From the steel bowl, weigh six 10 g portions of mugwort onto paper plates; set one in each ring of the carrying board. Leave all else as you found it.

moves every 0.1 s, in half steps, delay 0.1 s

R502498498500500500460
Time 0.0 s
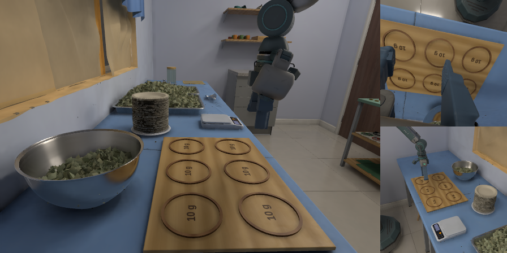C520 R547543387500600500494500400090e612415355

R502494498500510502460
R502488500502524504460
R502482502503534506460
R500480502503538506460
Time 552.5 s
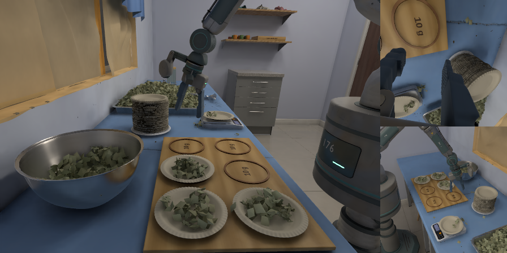C520 R487549448468594512412466532076e568417419

R428486410499482503500
R432484405499482502500
R435484403498482501500
R438484401500482502500
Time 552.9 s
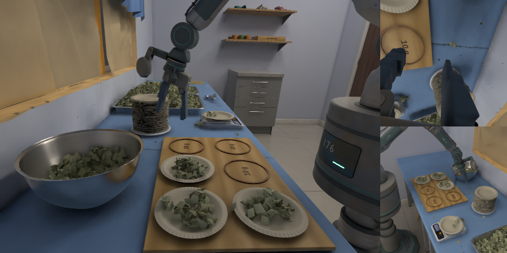C520 R472546430467594508408466521076e562421411

R441486399500482502500
R444486398498482502500
R450486396498482500500
R453486394498482500503
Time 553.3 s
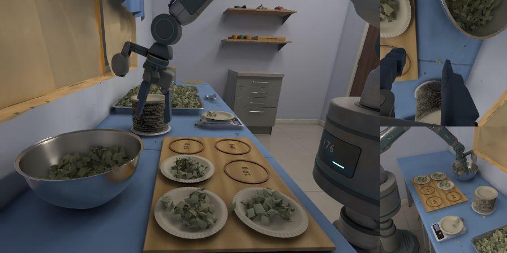C520 R460544410466594504406466509076e557425402

R456486393500482502503
R459486392500484502500
R463486390500484502500
R466488389498484500500
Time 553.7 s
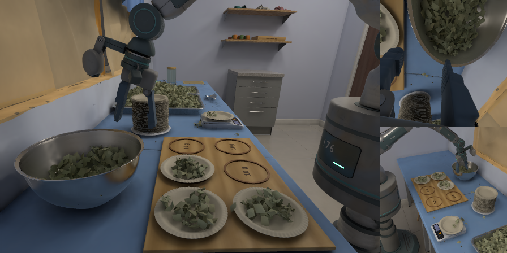C520 R451542389466594500406466498079e553430392

R469488389498482502500
R475490396498484502500
R487492430500490502500
hold
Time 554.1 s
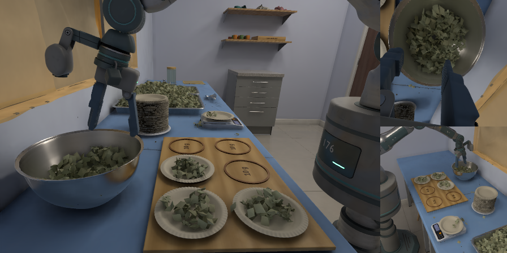C520 R444540367466594496407466487079e551436382

R500496498
hold
hold
R490510511500514500500
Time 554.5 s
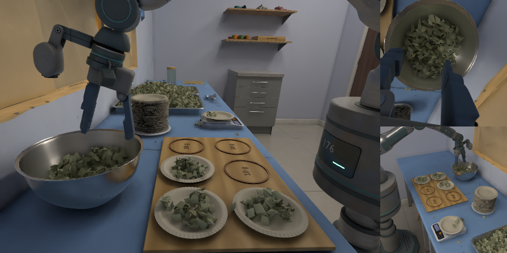C520 R444540363466594495407466486079e550437380

R481522521500528500500
R475532525500538498500
R475530525500538500500
R474528524500538500500
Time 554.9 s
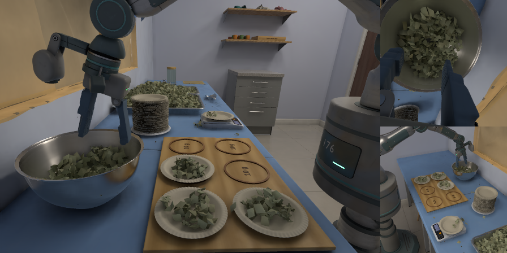C520 R440544366467594500406467501079e547443380

R476528526500538500500
R475528526500538500500
R477530525502536500500
R476536526502536499500
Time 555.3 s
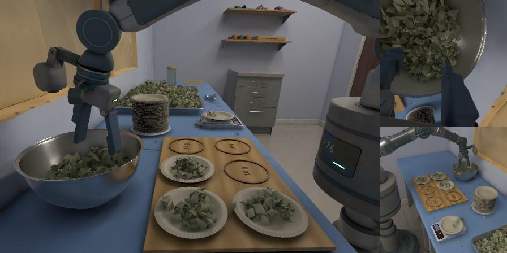C520 R435550371469595508409468526079e543454380

R477546525500536500500
R483560520501528502500
R491570513501518502500
R498574505501508502500
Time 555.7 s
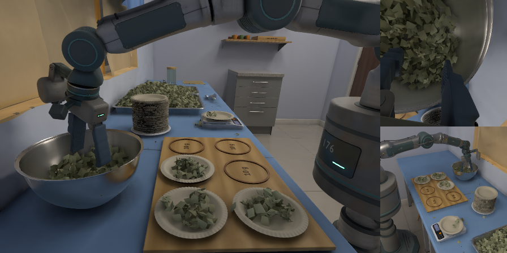C520 R429559376472595515417468546079e539474380

R504568502501504502485
R514550496
R524530490500500500470
R531512485
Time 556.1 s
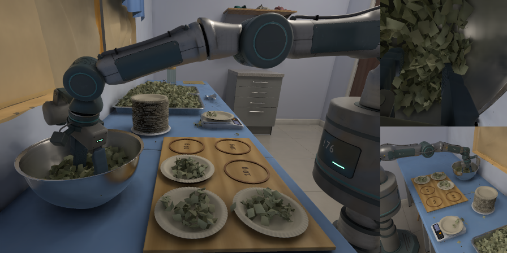C520 R429573376473595517419468550073e538489379

R531506485500500500483
R529504486
R529506486500500500484
R531508485
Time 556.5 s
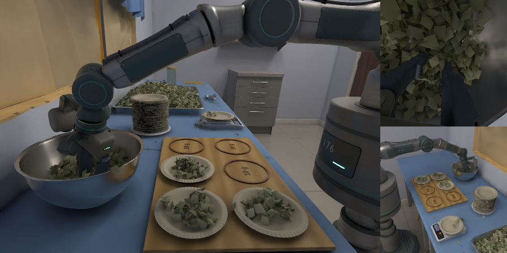C520 R434576373473595517419468550034e539478377

R528508485
R518504491
hold
R504498502
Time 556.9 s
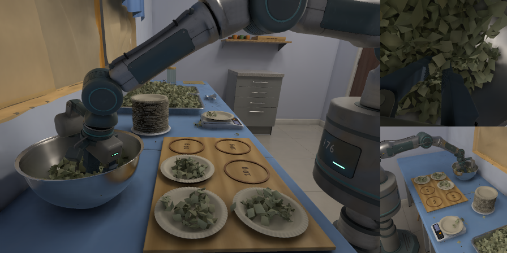C520 R439578370473595517419468550019e540473375

R504494502501500502500
R502470503504500507500
R499444503507500515500
R499428503509500518500
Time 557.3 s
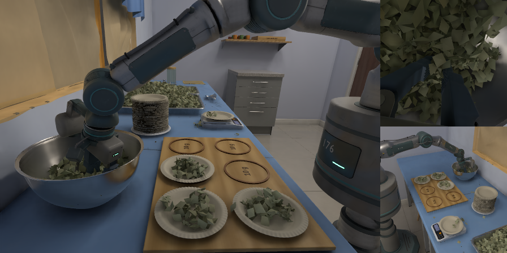C520 R439576370471594518420466549019e540470375

R500430500509498518500
R497442495501486513500
R494456490495472510500
R492464491490466510500
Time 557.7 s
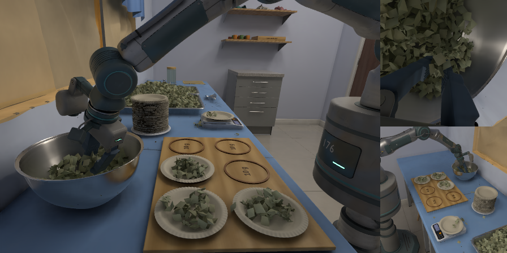C520 R438564370460589521423455545019e544456374

R492464488490466512500
R493462488492468517500
R493462488494468519500
R494464487496470520500
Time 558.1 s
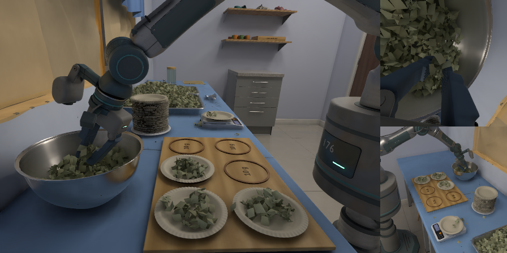C520 R436557367449586505418450529019e546447378

R491464490499472521500
R492464489502474524500
R492462487505476526500
R495466486506478526500
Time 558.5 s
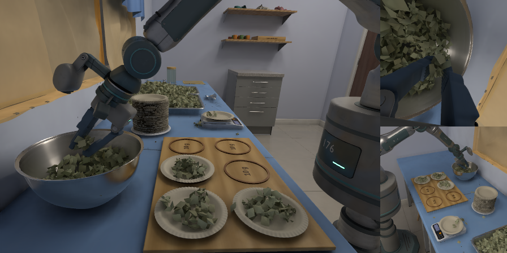C520 R434550365437578494422438513019e549440381

R496468490509482524500
R496470490510486522500
R497468488513486525500
R497470490514488525500
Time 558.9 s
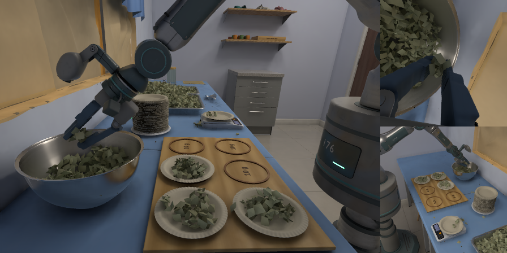C520 R433544363427567488433426500019e550437381

R498480496
R498490498503498506500
R500496500
hold
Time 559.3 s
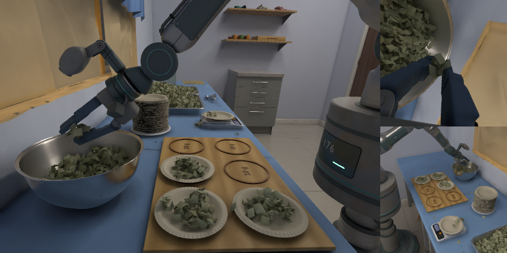C520 R432540362420559488442419492019e551435380

hold
hold
hold
R503498505
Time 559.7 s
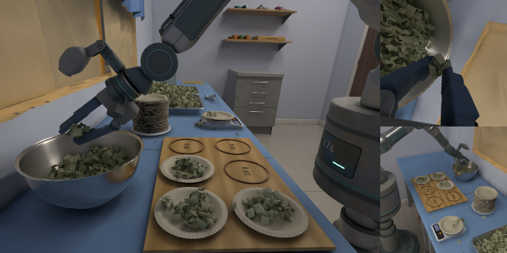C520 R432540361420559488442419492019e551435380

hold
hold
hold
R502496500500500500495
hold
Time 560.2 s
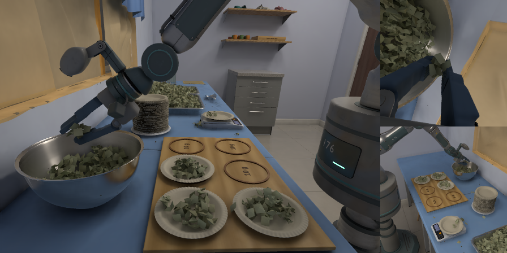C520 R432540362420559488442419492019e551435381

hold
hold
hold
hold
